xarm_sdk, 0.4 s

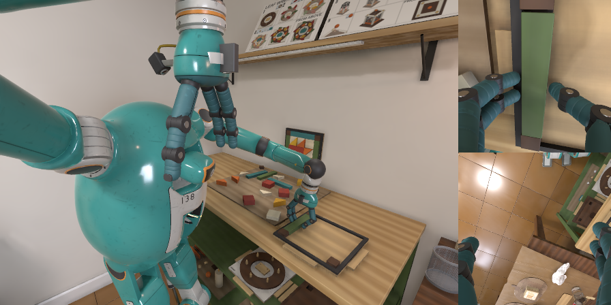R 327 -250 451, 0 0 -100, 0 100 0, 126, tips 0 -75 146, 12 74 147, -12 74 147. L 433 286 30, -15 7 -99, 87 -46 -16, 33, tips 0 25 146, 12 -25 147, -12 -24 147. Base. Camera 472 -506 534, -38 88 -28, 92 39 0
right.set_servo_cartesian([326.8, -249.7, 451.1, 179.9, -0.1, 179.8])
right.set_gripper_position(850)
right.move_thumb(0.0, -74.9, 145.6)
right.move_index(11.5, 73.6, 146.7)
right.move_middle(-11.5, 73.6, 146.7)
left.set_servo_cartesian([433.0, 286.5, 29.9, -170.6, 0.7, 62.3])
left.set_gripper_position(219)
left.move_thumb(0.0, 25.1, 145.9)
left.move_index(11.5, -24.6, 147.1)
left.move_middle(-11.5, -24.4, 146.8)
base.move(0.0, 0.0, 0.0)

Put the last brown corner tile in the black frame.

left.set_servo_cartesian([429.8, 288.2, 29.9, -170.6, 0.7, 62.3])
left.set_gripper_position(224)
left.move_thumb(0.0, 25.7, 145.8)
left.move_index(11.5, -24.5, 146.9)
left.move_middle(-11.5, -24.3, 146.6)
base.move(0.0, -0.1, 0.0)
